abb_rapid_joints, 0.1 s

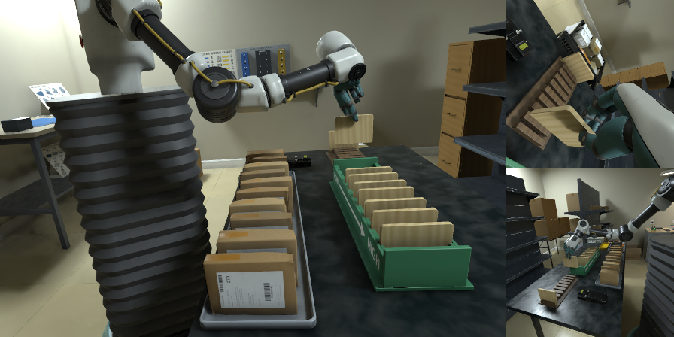R joints 27 34 74 -117 70 96, 568 -309 929, 40 -15 -90, 43 90 4, 3, tips 15 38 124, 24 56 125, 6 56 125, -10 42 56, -22 41 51. Torso joints 381. Base. Camera -19 -1054 1093, 32 89 -31, 93 -36 -9
MoveAbsJ [26.5,34.1,74.4,-116.5,69.7,96.3], vmax, fine, tool0;
g_MoveTo 3.2;
Set_thumb [14.9,37.9,123.8];
Set_index [24.3,55.9,125.1];
Set_middle [5.9,56.3,124.9];
Set_ring [-10.2,41.6,56.5];
Set_little [-21.7,41.3,51.0];
Set_torso [380.8];
Set_base [0.0,0.0,0.0];

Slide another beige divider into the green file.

MoveAbsJ [22.0,42.4,75.0,-107.0,68.3,93.7], vmax, fine, tool0;
g_MoveTo 0.0;
Set_thumb [16.9,51.2,118.9];
Set_index [22.6,48.4,122.3];
Set_middle [5.6,49.7,122.0];
Set_ring [-10.1,43.5,55.6];
Set_little [-21.3,41.4,50.7];
